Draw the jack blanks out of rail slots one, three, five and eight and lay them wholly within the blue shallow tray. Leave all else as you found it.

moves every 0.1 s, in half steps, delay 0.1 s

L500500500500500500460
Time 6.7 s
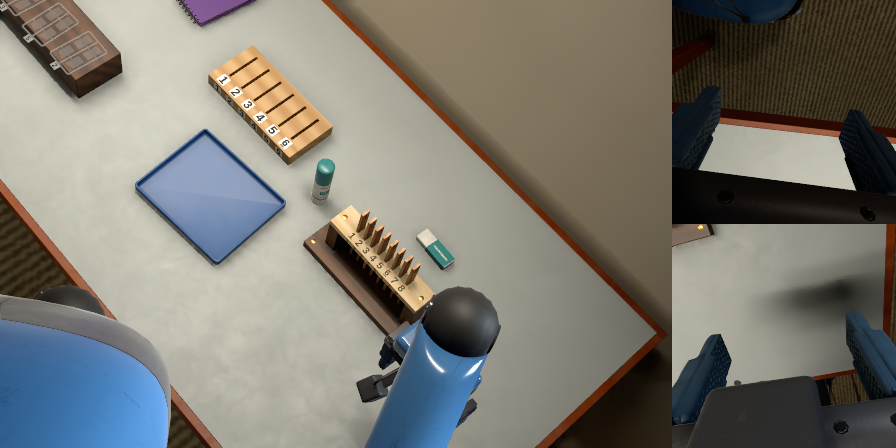C562 R562801347500600500562500422094e529760277 L465805345500600500438500578094e413759285

L509498506498494502460
L526496517497486505460
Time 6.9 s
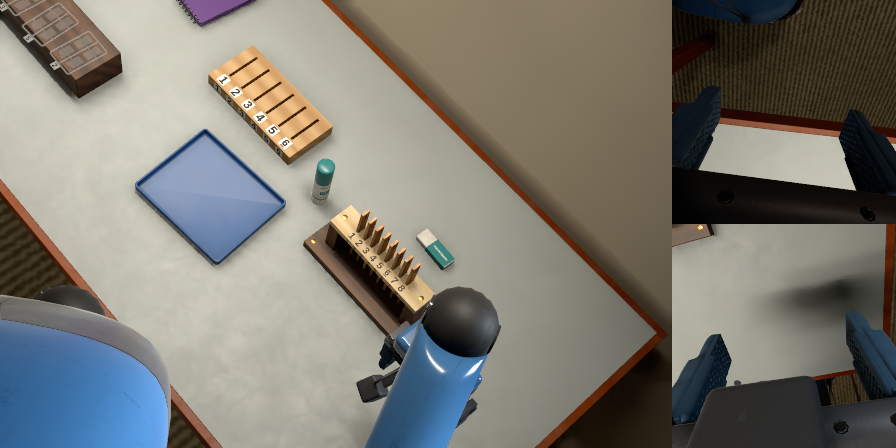C562 R562801347500600500562500422094e529760277 L465805345499600500437500578094e413759285

L543494530500476498500
L559494539506468489460
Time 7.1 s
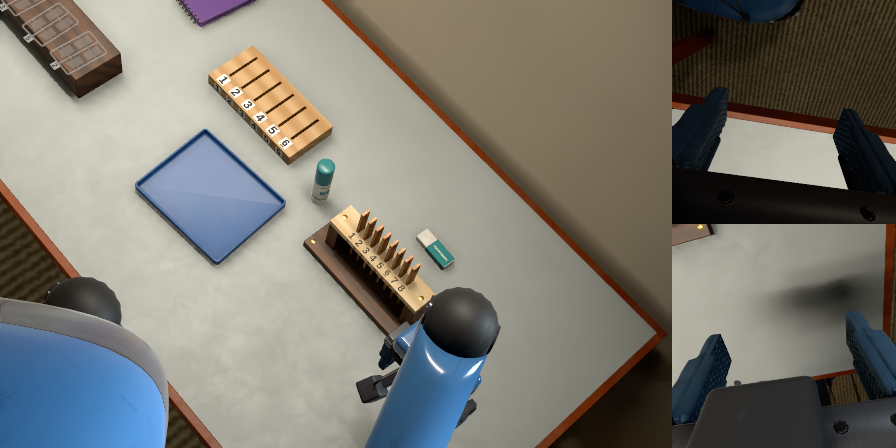C562 R562801347500600500562500422094e529760277 L469804348498600499432500573077e416762290

L573494549508460480460
L582492555505454475500
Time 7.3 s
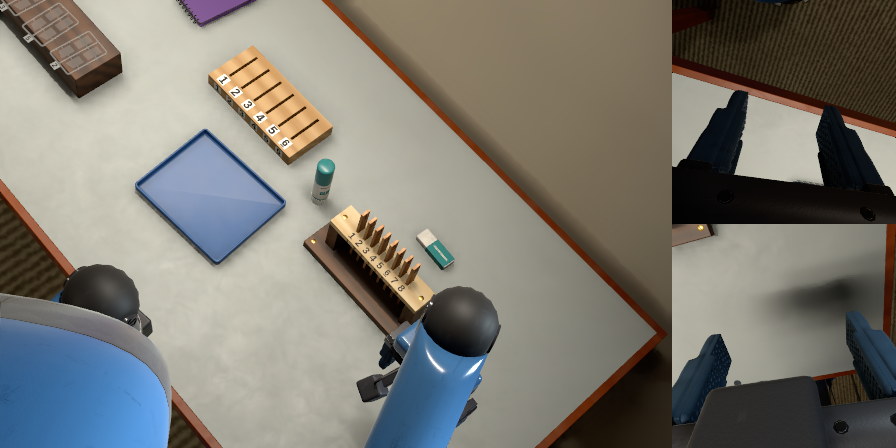C562 R562801348500600500562500422094e529760277 L478804354506600503420503560051e421766297

L587490560497450476500
L587488560486450478500
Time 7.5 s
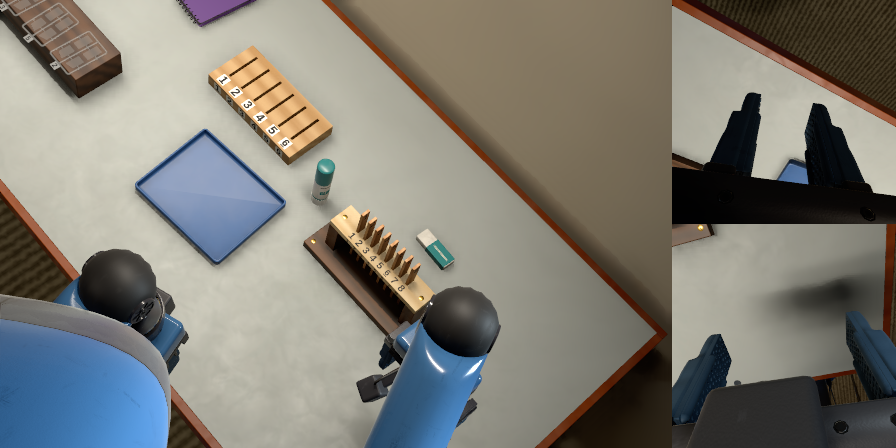C562 R562801347500600500562500422094e529760277 L485803359513599504412509548030e423767299

L585486561476452482500
L583486559469454486500
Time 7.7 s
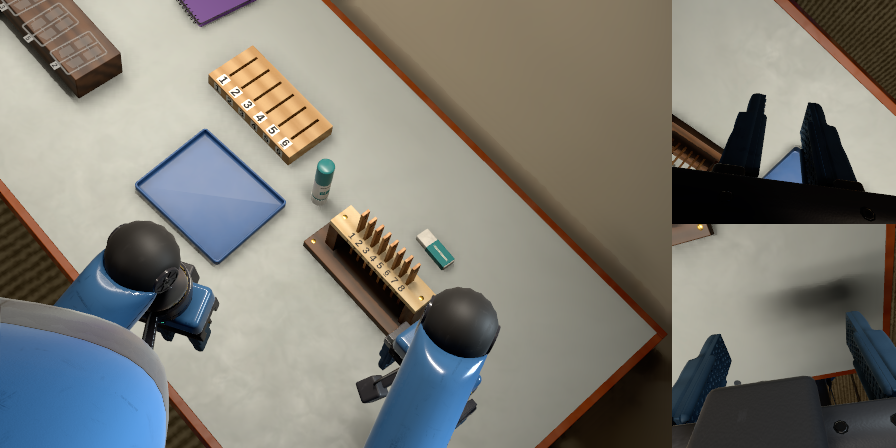C562 R562801347500600500562500422094e529760277 L495802366520598501406519529030e431770307

L581486559465454489500
L579486558462456491500
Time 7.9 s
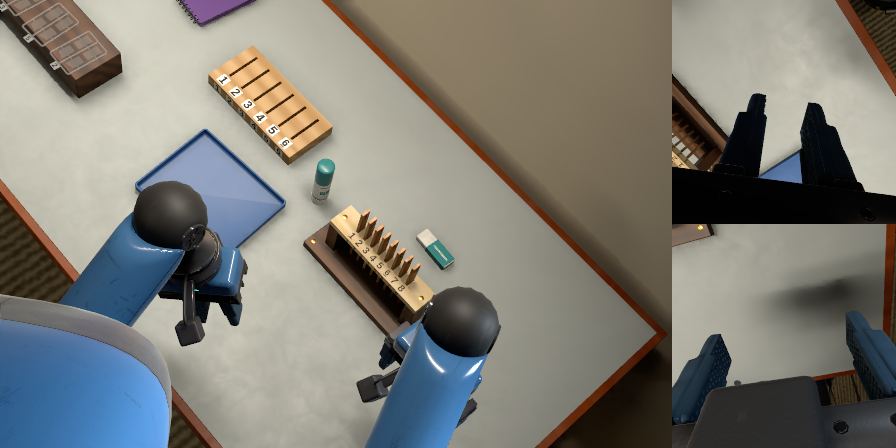C562 R562801347500600500562500422094e529760277 L504800372525596492404526509030e440771316

L578484556460460494500
L579484558458460496500
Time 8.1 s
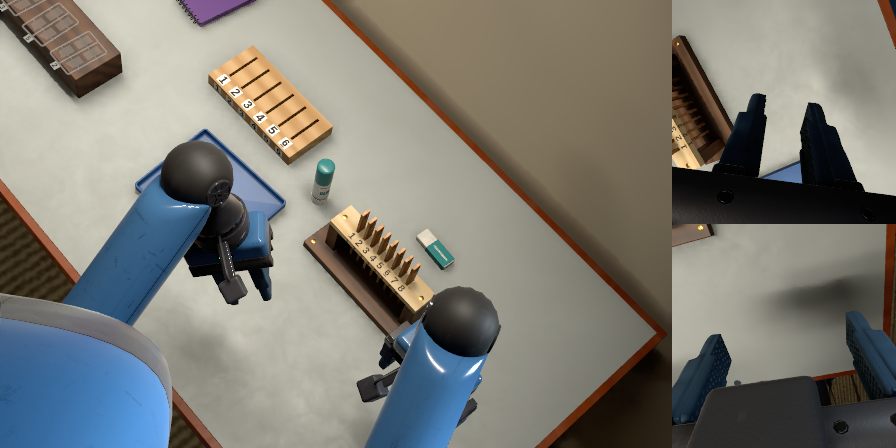C562 R562801347500600500562500422094e529760277 L515798380531593479405528484030e452770332

L579484560455464501500
L578484562454470505500
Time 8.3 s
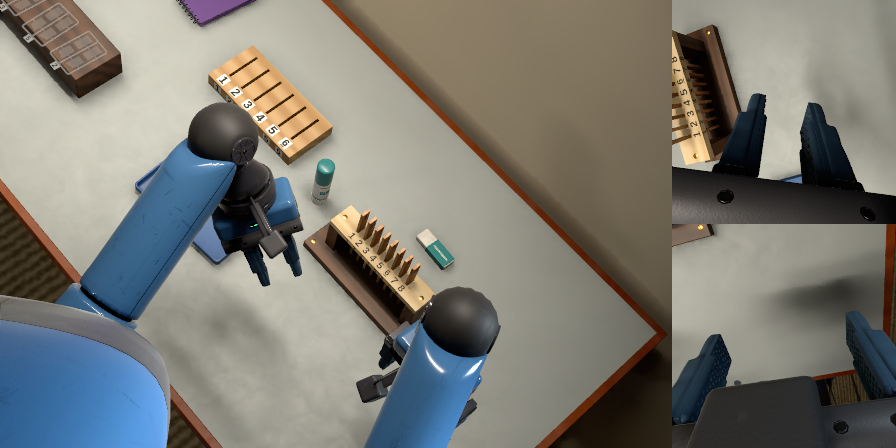C562 R562801347500600500562500422094e529760277 L524797387534588468409523466030e460767343

L573486559457476509500
L565490552462482512500
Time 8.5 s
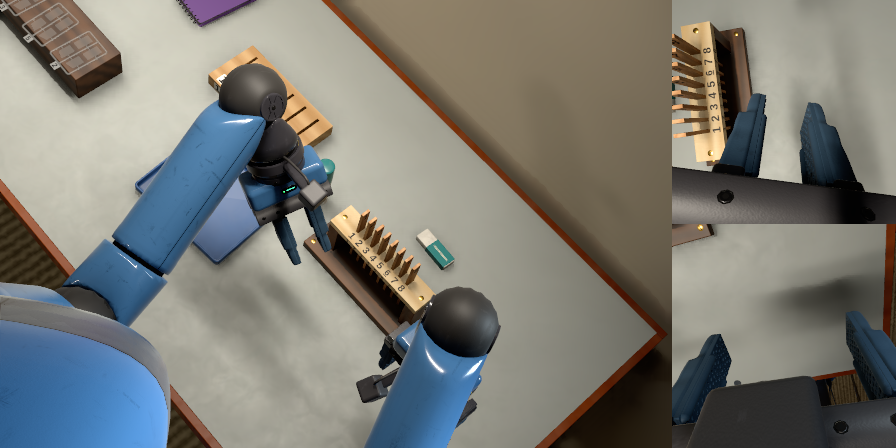C562 R562801347500600500562500422094e529760277 L533795394535583456412513455030e467761355

L560490547465484509500
L555490542474480501500
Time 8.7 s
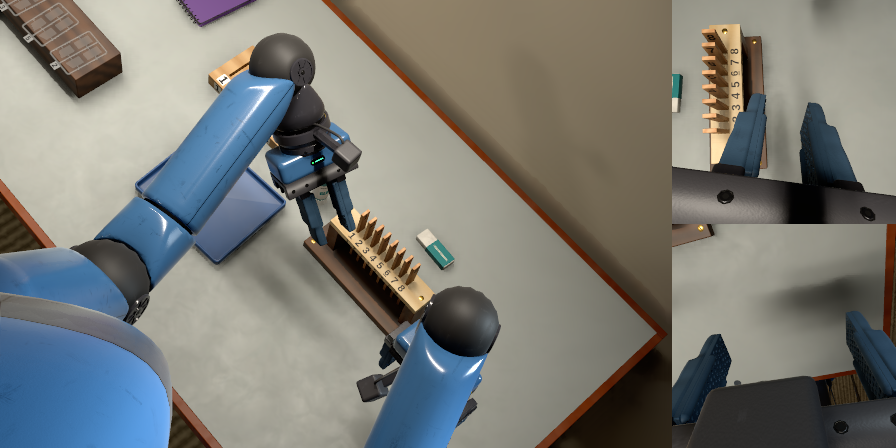C562 R562801348500600500562500422094e529760277 L538794398534579449414505450030e471757360

L551492539485476497500
L541494533493478493500
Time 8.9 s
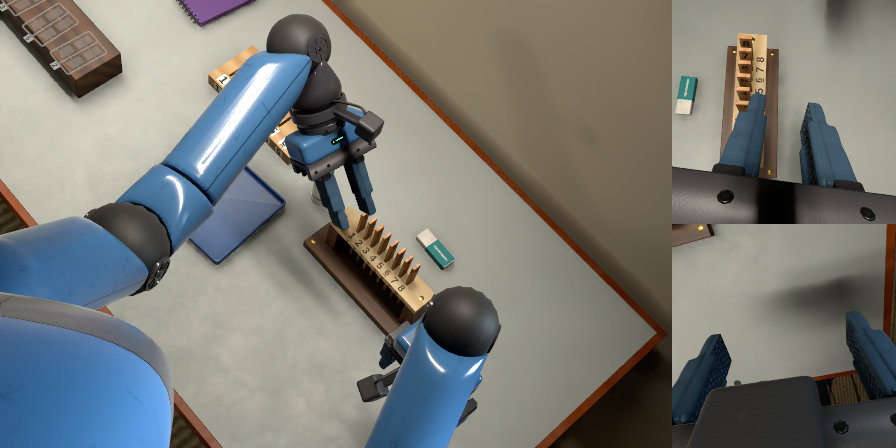C562 R562801348500600500562500422094e529760277 L545793404540573445420499440030e477749370

L529496525495482493500
L514500511
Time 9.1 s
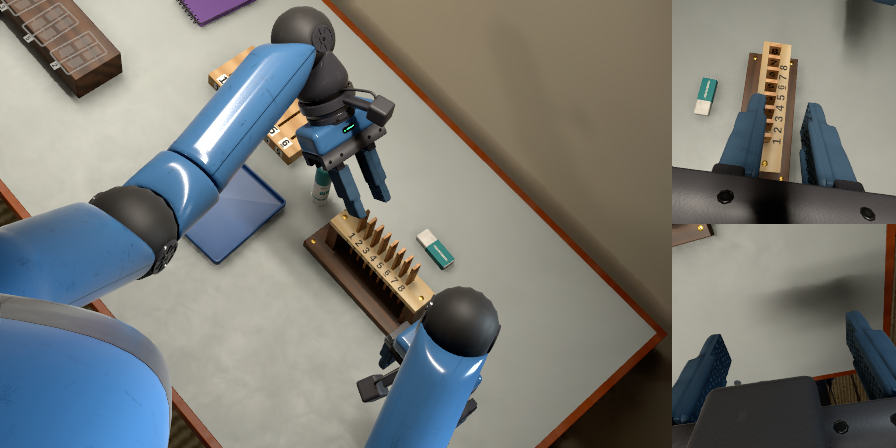C562 R562801347500600500562500422094e529760277 L548792406545571446423500436030e477748371

hold
hold
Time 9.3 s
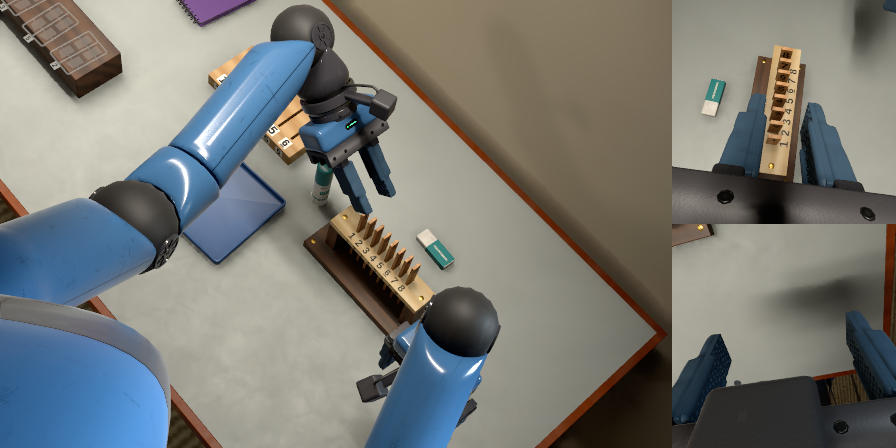C562 R562801347500600500562500422094e529760277 L549792407546570446425500434030e478747372

hold
hold
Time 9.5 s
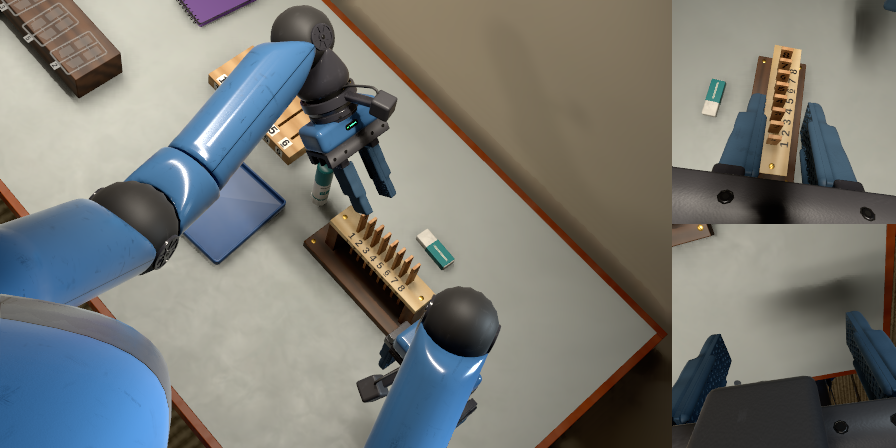C562 R562801347500600500562500422094e529760277 L549793407547570446425500434030e478747372

L500512502
L501526504
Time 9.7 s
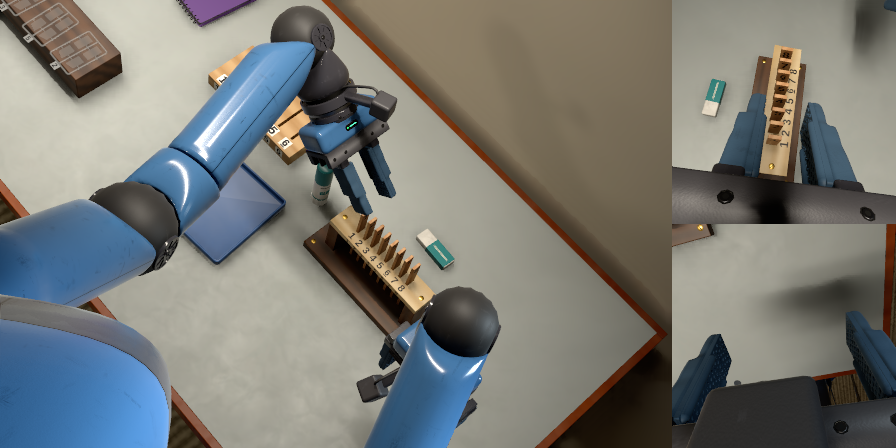C562 R562801347500600500562500422094e529760277 L549794407546570446424500434030e478747372

L498536502
L498540500
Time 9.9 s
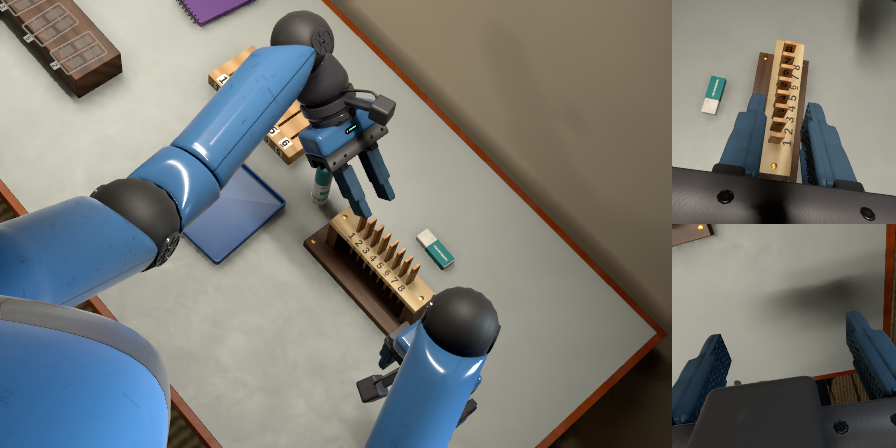C562 R562801347500600500562500422094e529760277 L549798407546570446424500435030e478746373

L500534500
L500524500
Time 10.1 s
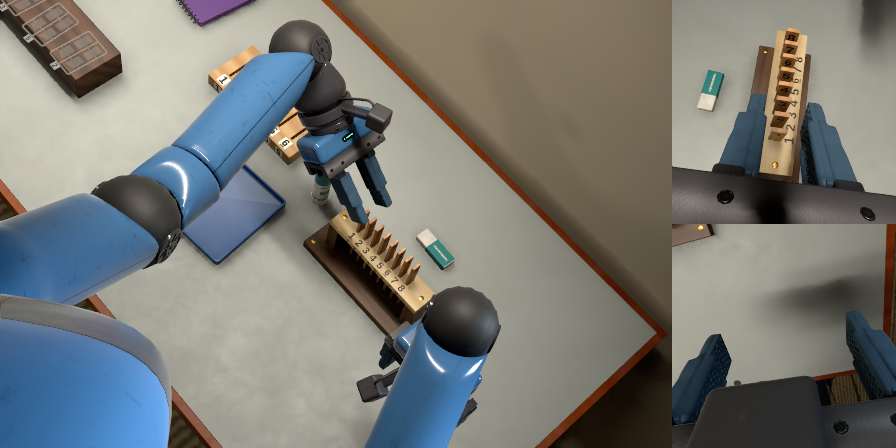C562 R562801347500600500562500422094e529760277 L549801407546570446424500434030e478746373

L500512500
L500504500
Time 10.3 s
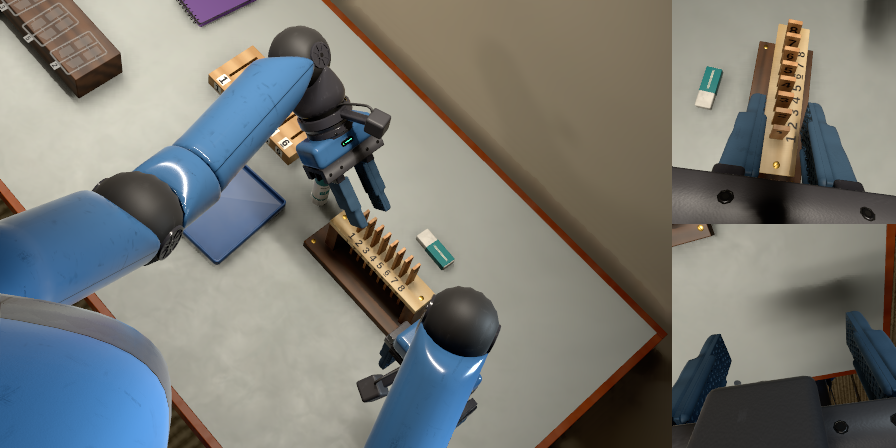C562 R562801347500600500562500422094e529760277 L549803407546570446424500434030e479745374

hold
L500500498502500500470
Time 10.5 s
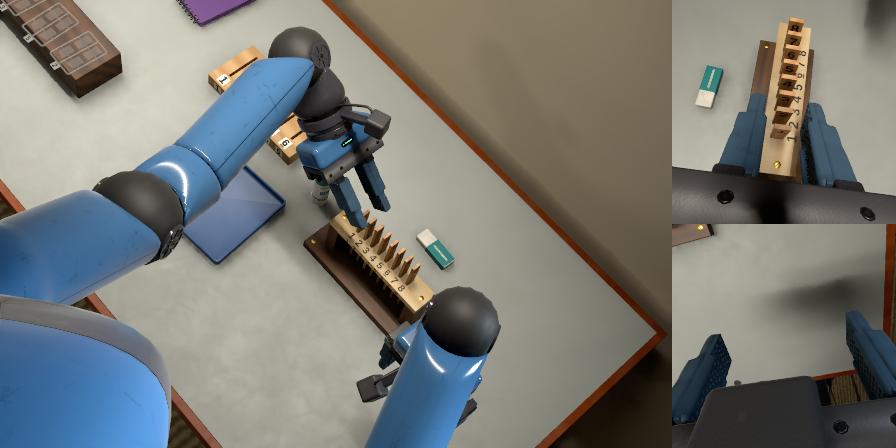C562 R562801347500600500562500422094e529760277 L549804407547570446425500434030e479745374

hold
hold
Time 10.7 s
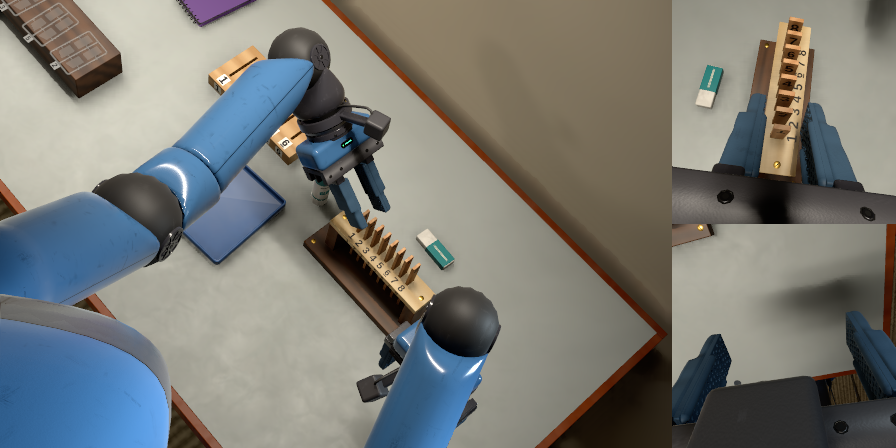C562 R562801347500600500562500422094e529760277 L549804407547571447424501434030e479745373

hold
hold
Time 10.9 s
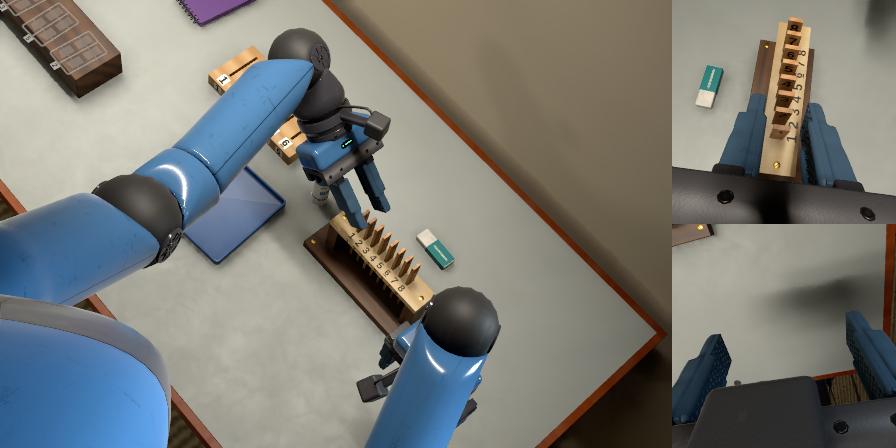C562 R562801347500600500562500422094e529760277 L549804407547571447424501434027e479745373

hold
hold
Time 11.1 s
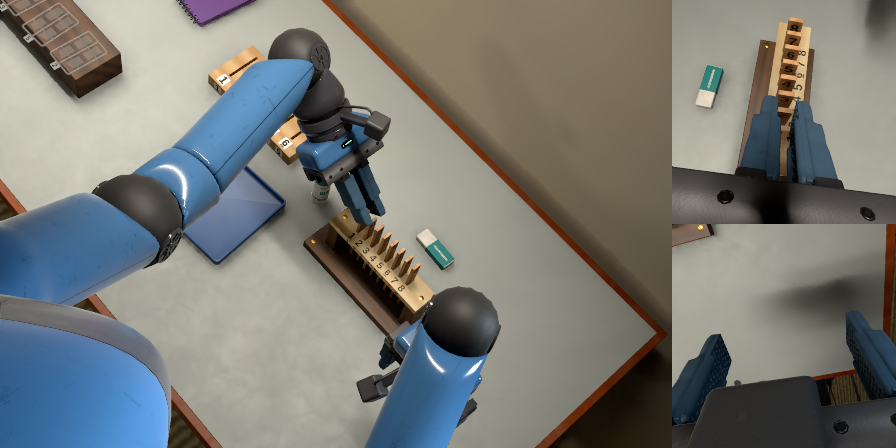C562 R562801347500600500562500422094e529760277 L549804407547571447424501434012e479745373

hold
hold
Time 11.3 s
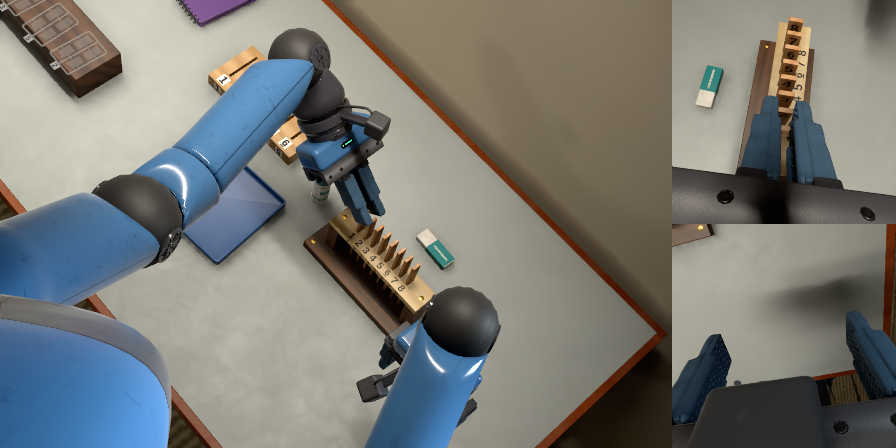C562 R562801347500600500562500422094e529760277 L549804407547571447424501434012e479745373

hold
L500480500
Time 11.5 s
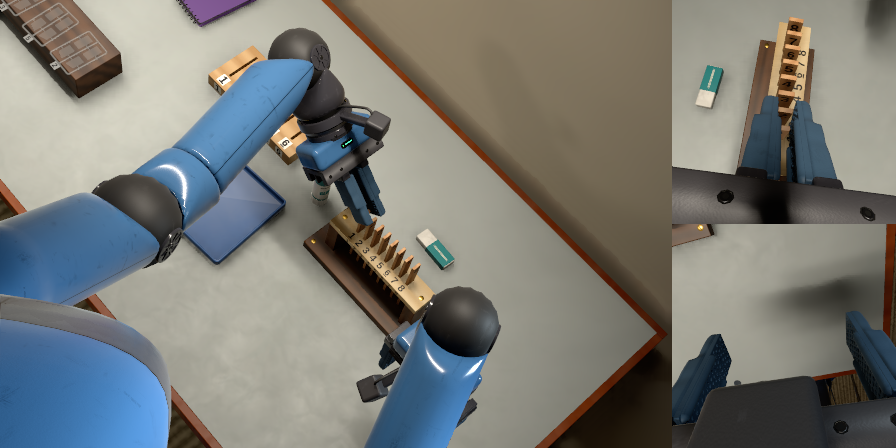C562 R562801347500600500562500422094e529760277 L549804407547571447424501434012e479745373

L500460500
L500438500
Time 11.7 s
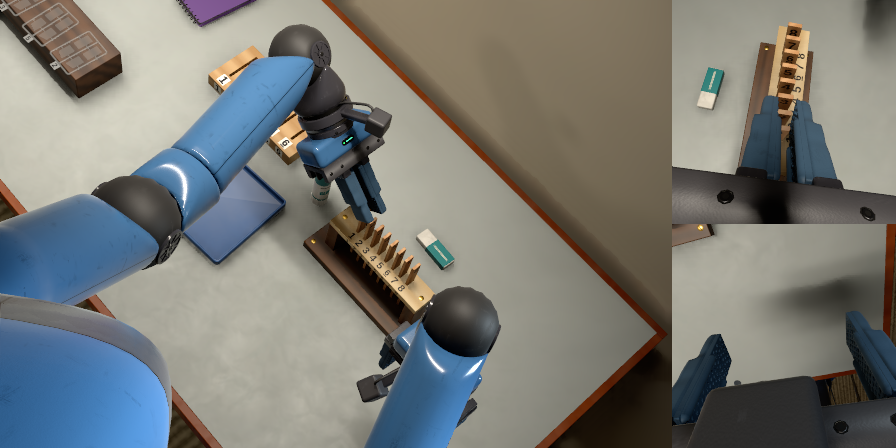C562 R562801347500600500562500422094e529760277 L549799407547571447425501434012e478746373

L500420498
L500408498
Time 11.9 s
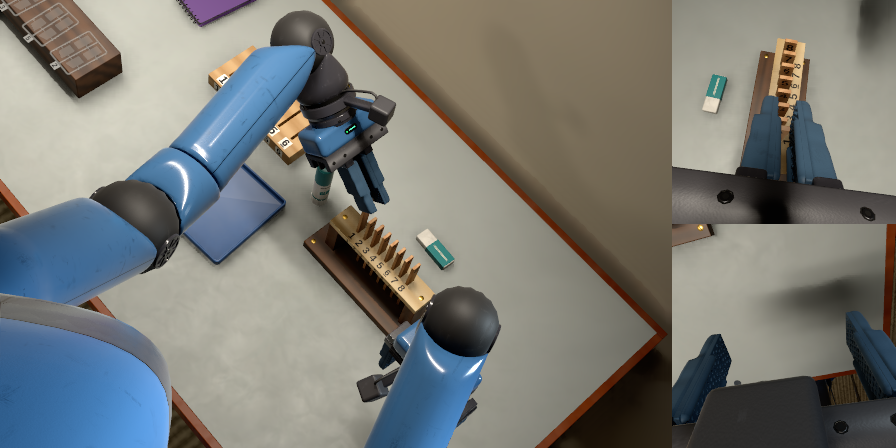C562 R562801347500600500562500422094e529760277 L549791407547571448425501434012e478747372

L494408499500500500500
L465440507509494504500
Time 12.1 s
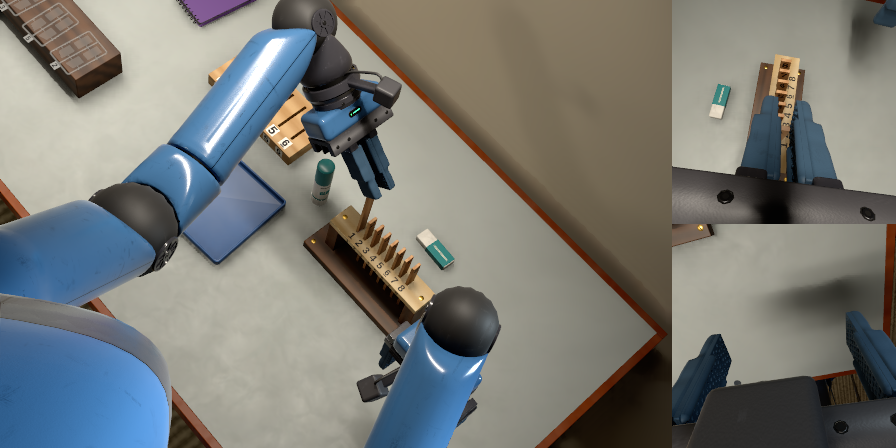C562 R562801347500600500562500422094e529760277 L549783407547571448425501434012e478747372

L433482513520490508500
L413518515527488511500
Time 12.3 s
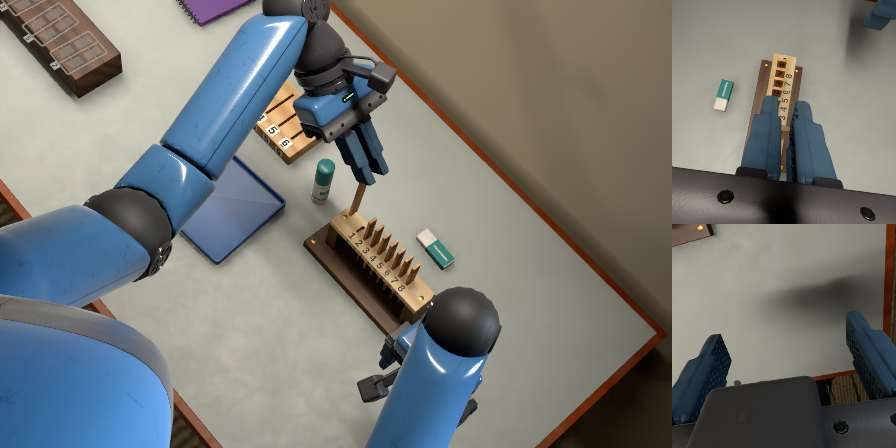C562 R562801347500600500562500422094e529760277 L544778409547575453427503432012e476749371

L404540519531488514500
L406552519530490518500
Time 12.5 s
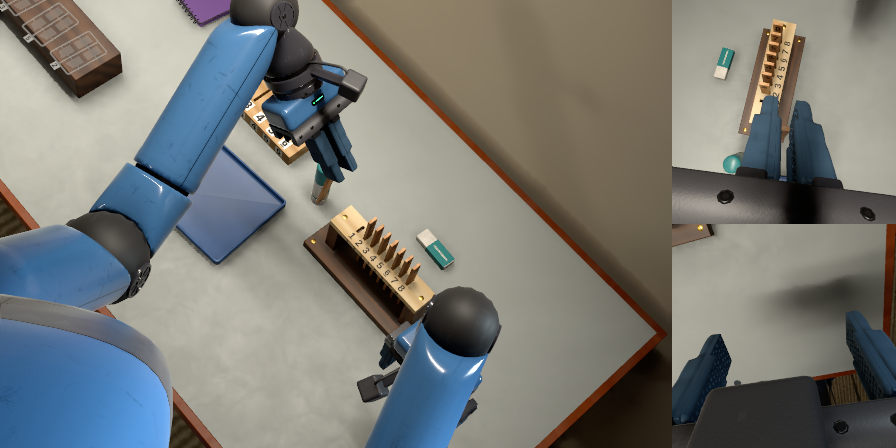C562 R562801347500600500562500422094e529760277 L531782411545583467431509428012e468757364

L408558518527494525500
L414560519524498530500
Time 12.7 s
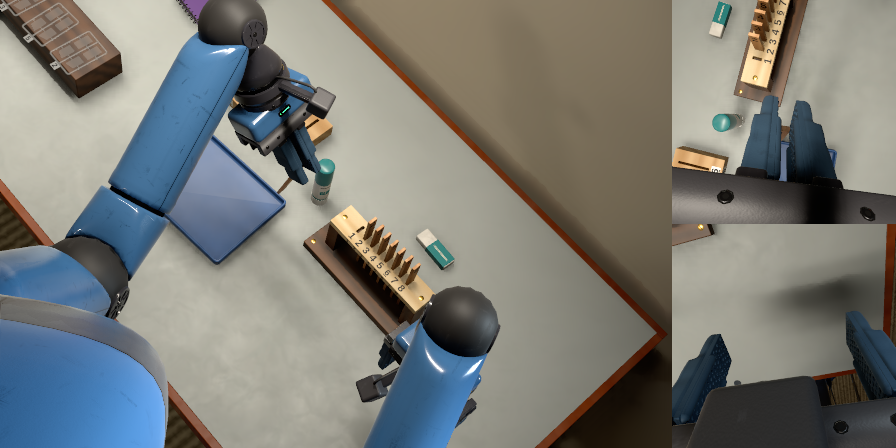C562 R562801347500600500562500422094e529760277 L524786412540588475432511428012e465759361

L418564518519500533500
L420566518515502536500
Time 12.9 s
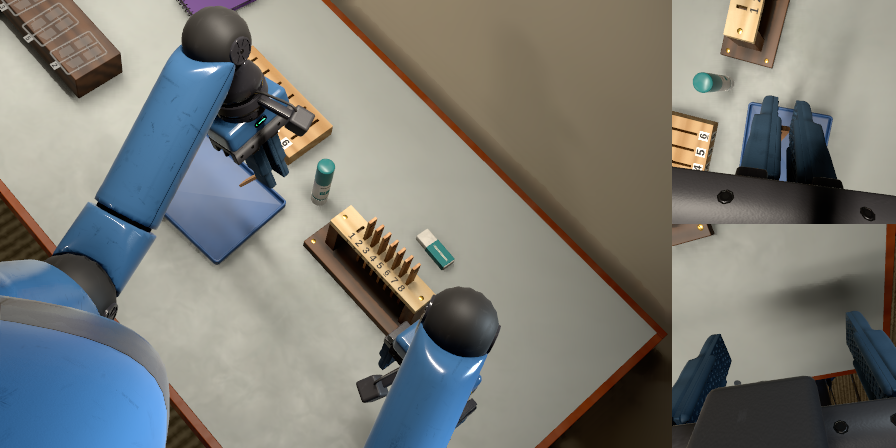C562 R562801347500600500562500422094e529760277 L514793415530594483431509428012e462761357

L422564518513500536500
L430560516516498531500
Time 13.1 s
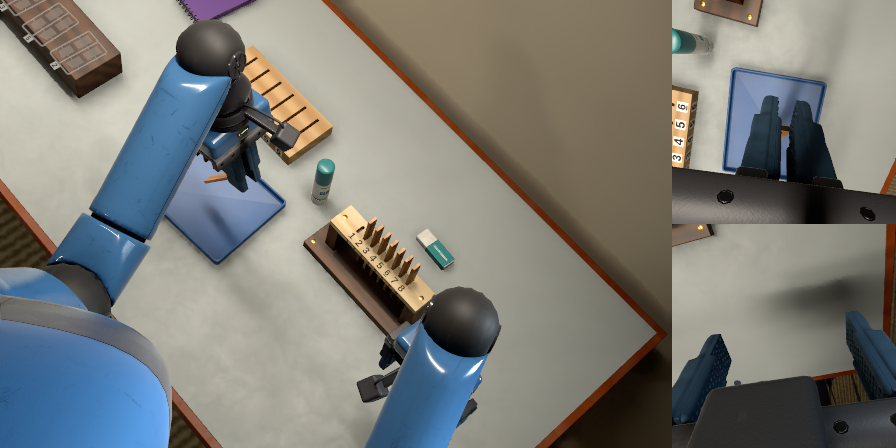C562 R562801347500600500562500422094e529760277 L504802417514598489430502428012e460763354

L440552514517498525500
L457538509513500516500
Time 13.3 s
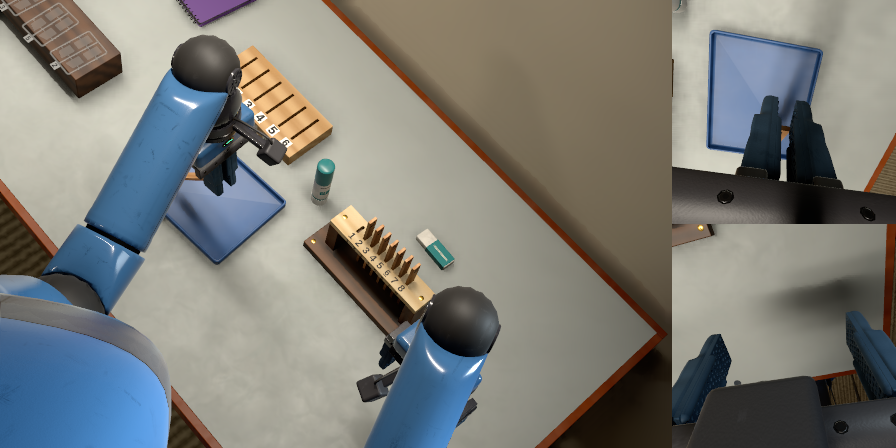C562 R562801347500600500562500422094e529760277 L498806418506600494431500428012e460764353

L474522505510500510500
L488510502
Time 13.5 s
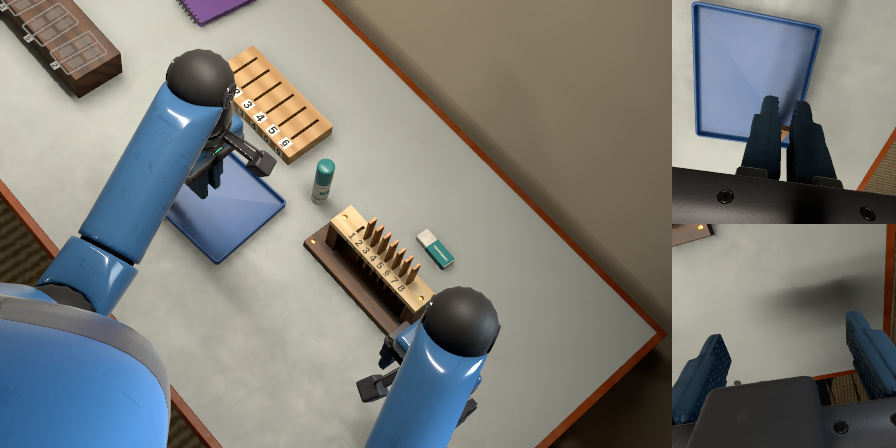C562 R562801347500600500562500422094e529760277 L494810419501600499431500428012e458765350

L496504501
hold
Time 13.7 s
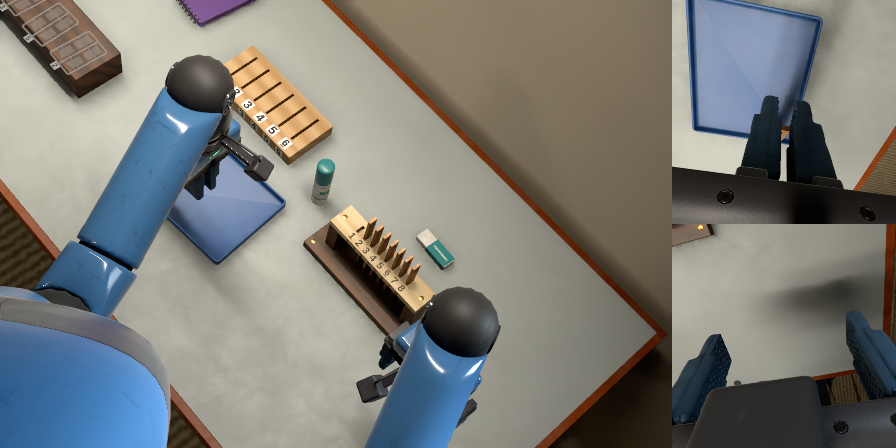C562 R562801347500600500562500422094e529760277 L493810419500600500431500428012e458766349

hold
L502516498500500500508
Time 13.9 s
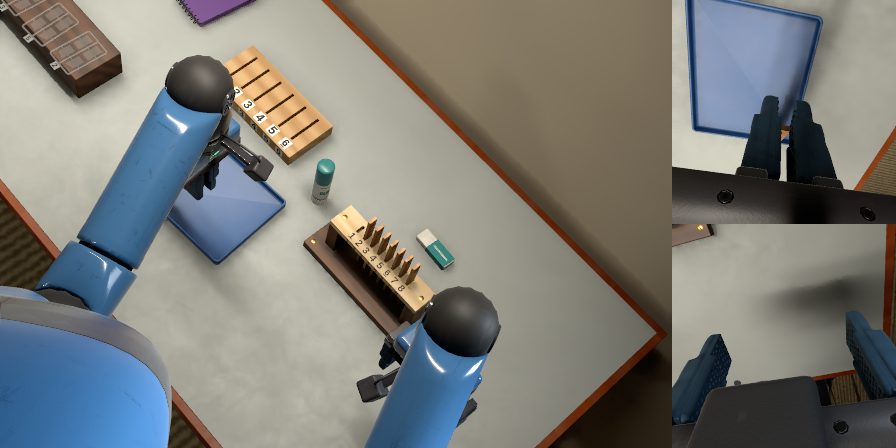C562 R562801347500600500562500422094e529760277 L493811419500600500431500428012e458766349

L505532495
L515544485
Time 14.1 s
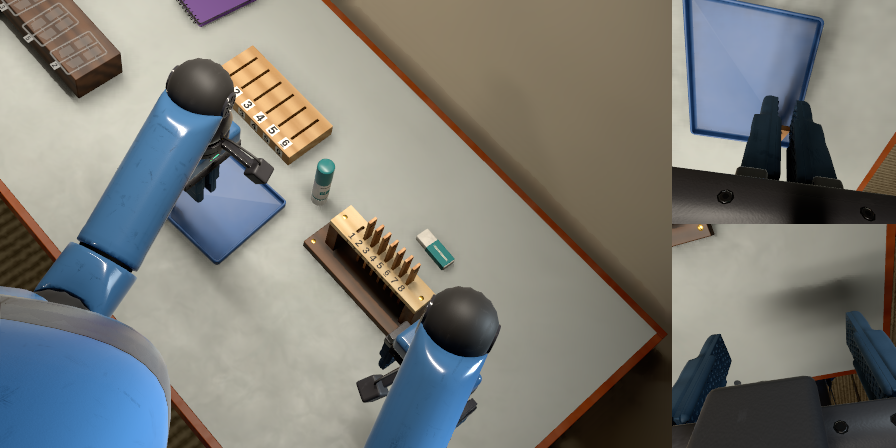C562 R562801347500600500562500422094e529760277 L494814419500600500431500428012e458766348

L526550475
L527554472
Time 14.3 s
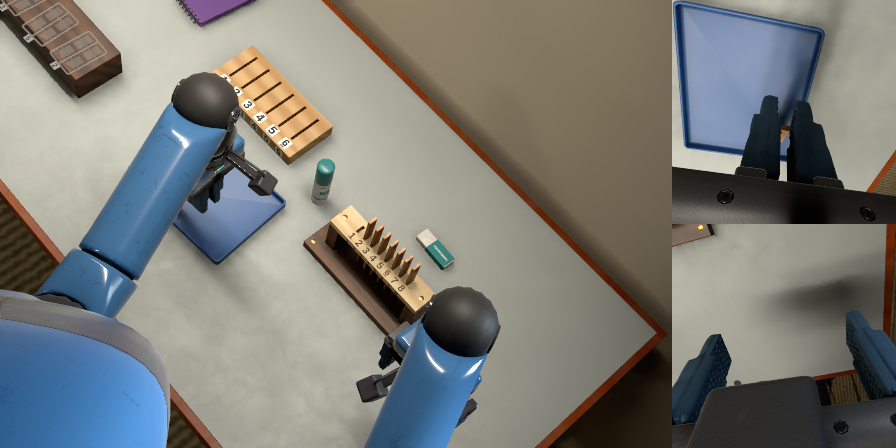C562 R562801347500600500562500422094e529760277 L496820416499600500431500428013e458766346

L522556477
L515554485
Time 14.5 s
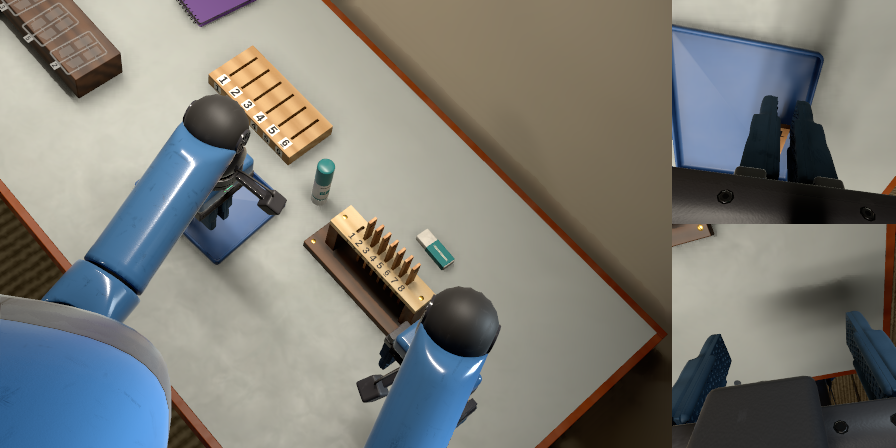C562 R562801347500600500562500422094e529760277 L499826414499600500431500428013e458767345

L509548492
L505536495
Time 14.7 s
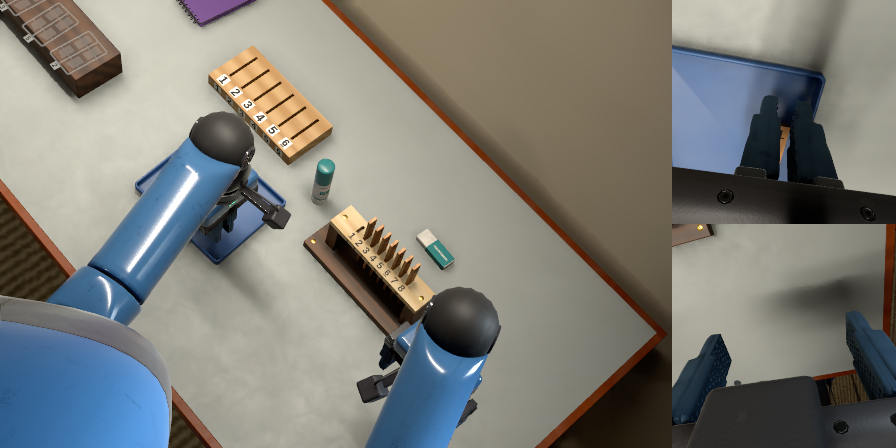C562 R562801347500600500562500422094e529760277 L500831413499600500431500428013e458767345

L504522497500500498510
L500510498500500498505
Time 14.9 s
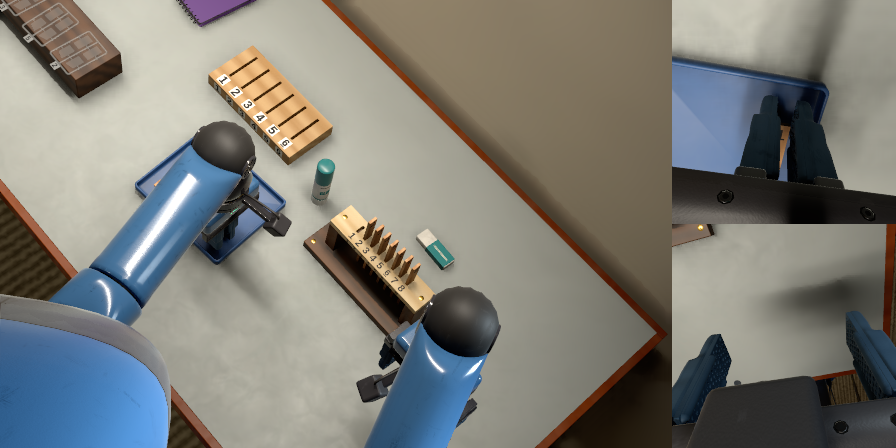C562 R562801347500600500562500422094e529760277 L501835412500600500431500428012e459767345

L500502500
L500500500500500500500
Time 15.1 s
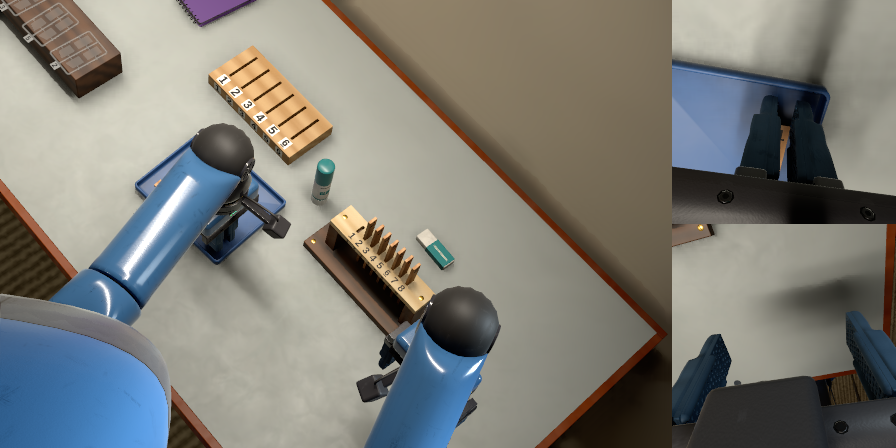C562 R562801347500600500562500422094e529760277 L501835412500600500431500428015e459767345

hold
hold
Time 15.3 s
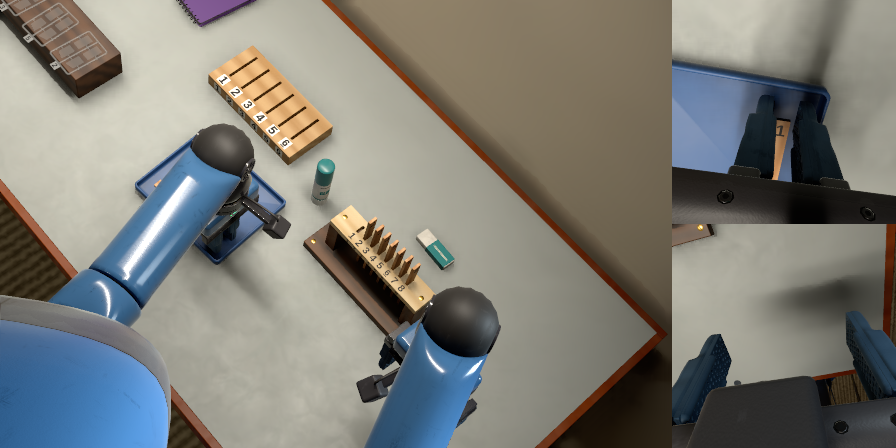C562 R562801347500600500562500422094e529760277 L501835412500600500431500428018e459767345

hold
hold
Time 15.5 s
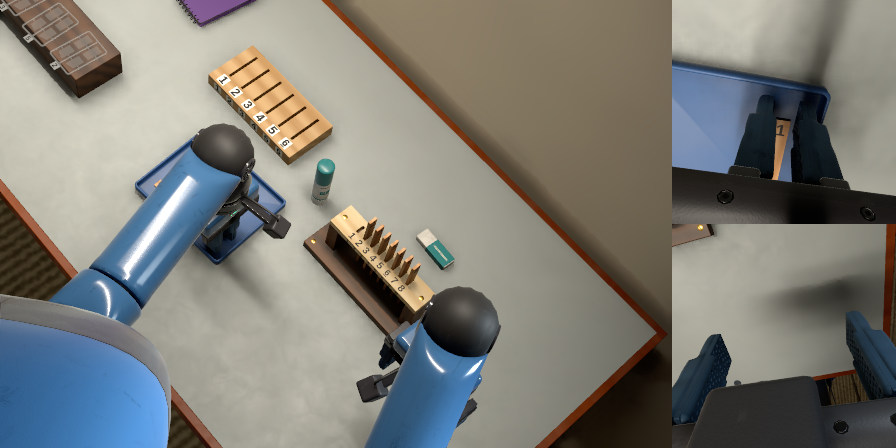C562 R562801347500600500562500422094e529760277 L501835412500600500431500428018e459767345

L500482500500500498500
L504460499497500496500
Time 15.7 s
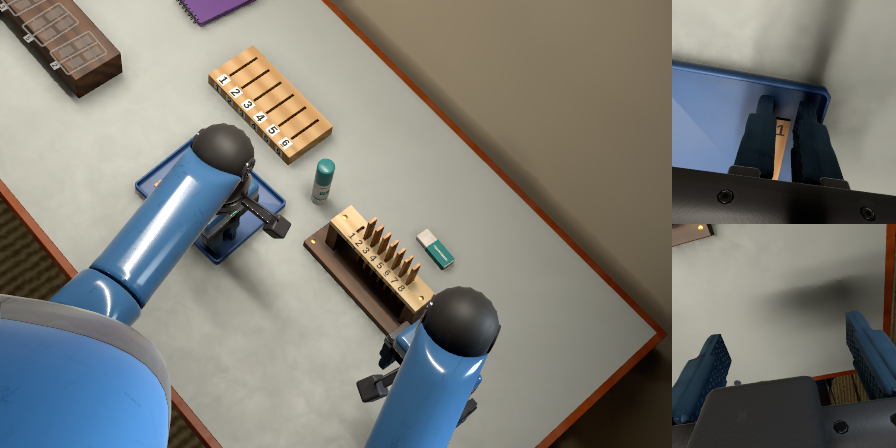C562 R562801347500600500562500422094e529760277 L501835412500600500431500428018e459767345

L520434496490502490500
L537414493482504481512
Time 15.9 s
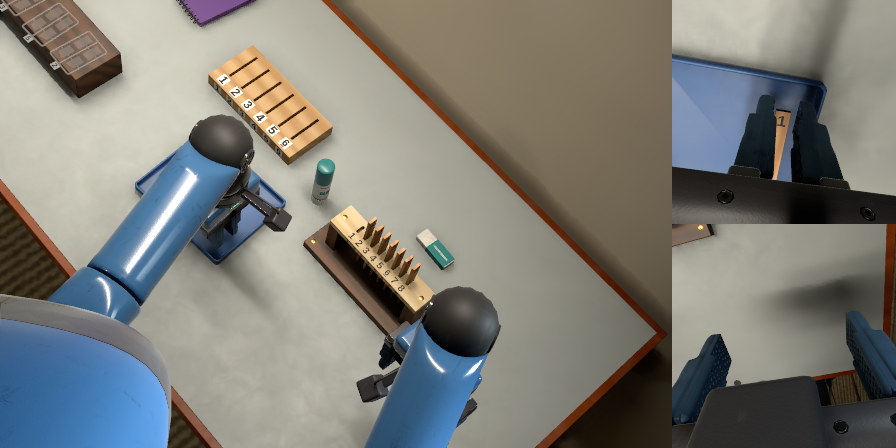C562 R562801347500600500562500422094e529760277 L503827412504600497430501428018e459766346

L553408490475504476500
L565408487473504475500
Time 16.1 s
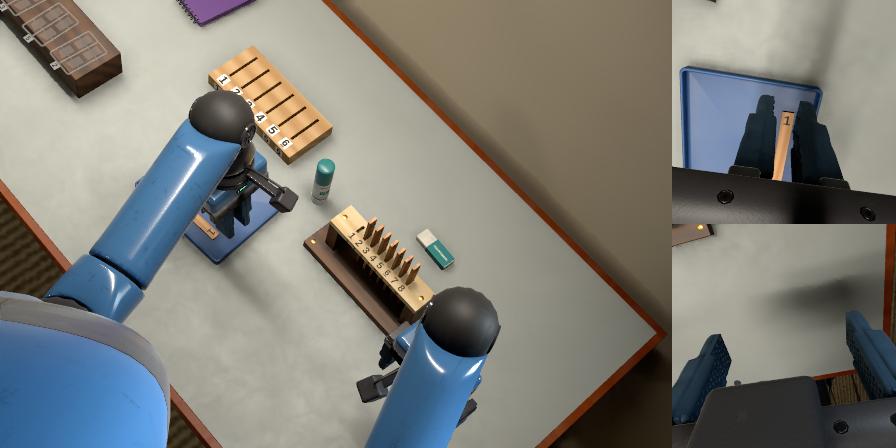C562 R562801347500600500562500422094e529760277 L508817411513598488429500429020e460765349

L569412488472504473500
L573416486472504473500
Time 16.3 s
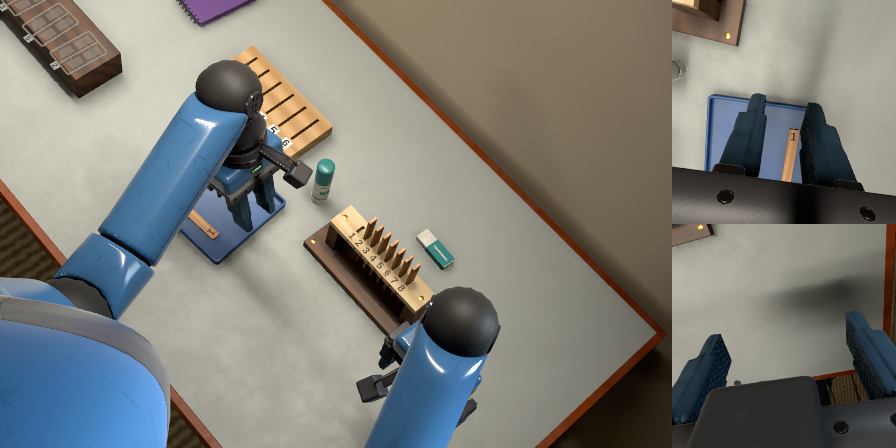C562 R562801347500600500562500422094e529760277 L516807409522595478428501430030e463763354

L580424484470504473500
L588434483471504475500
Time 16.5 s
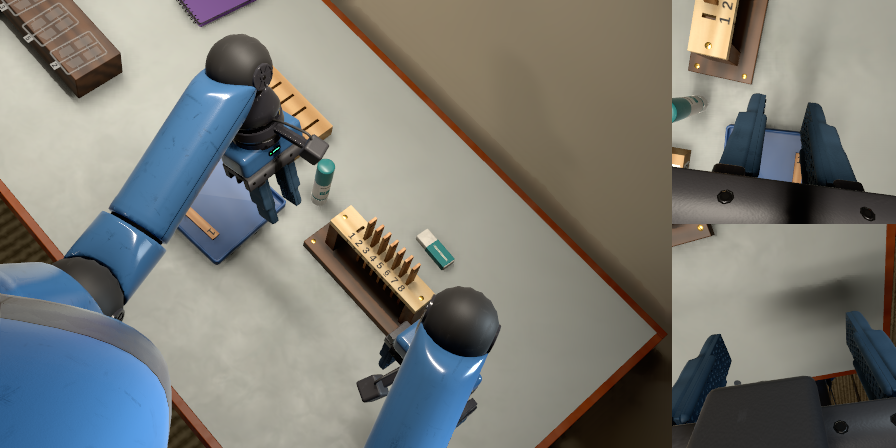C562 R562801347500600500562500422094e529760277 L522800408529591470428501431030e464761356

L598454483473504475500
L606476481475504476500
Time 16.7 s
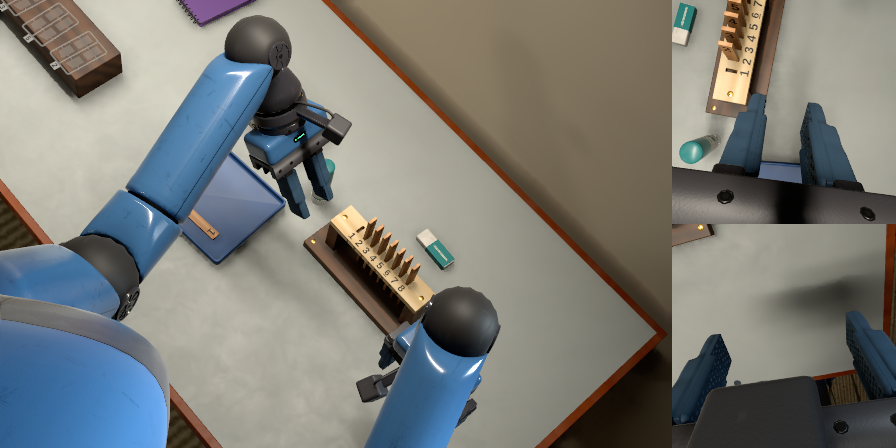C562 R562801347500600500562500422094e529760277 L532794406537584460426500432030e468758361

L602498480478504480500
L588518483483502485500
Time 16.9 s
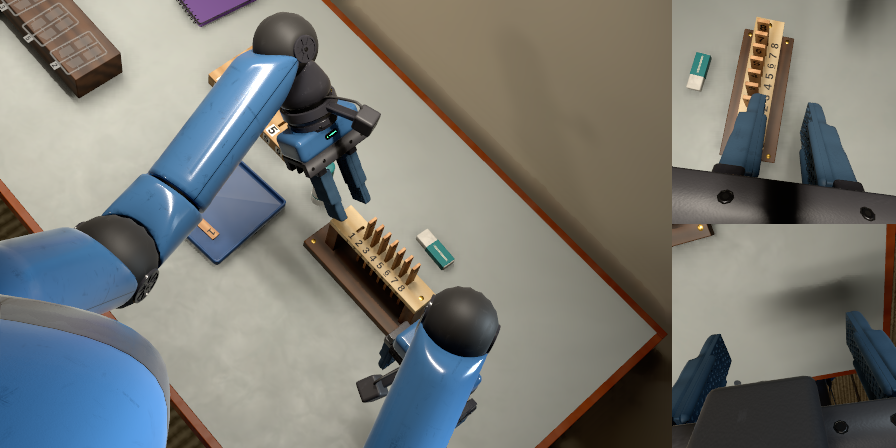C562 R562801347500600500562500422094e529760277 L544792404542577452425500434030e473754365

L555536489490500490500
L522546496
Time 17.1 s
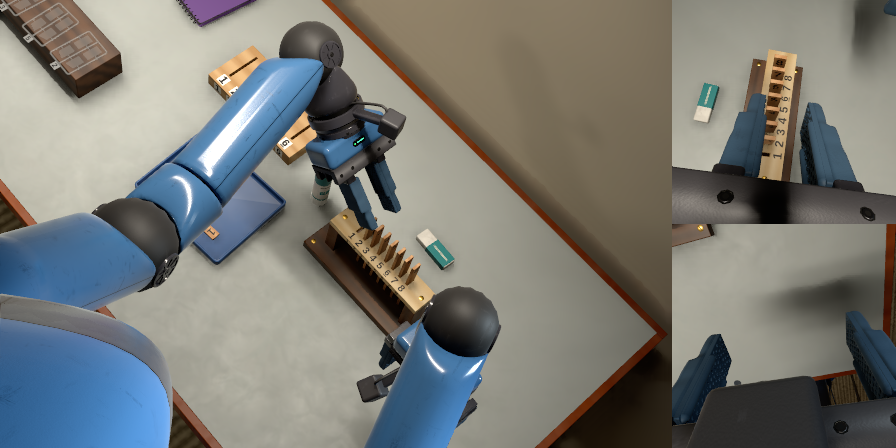C562 R562801347500600500562500422094e529760277 L553795402545572447424499434030e478749368

L504542499
L500530500
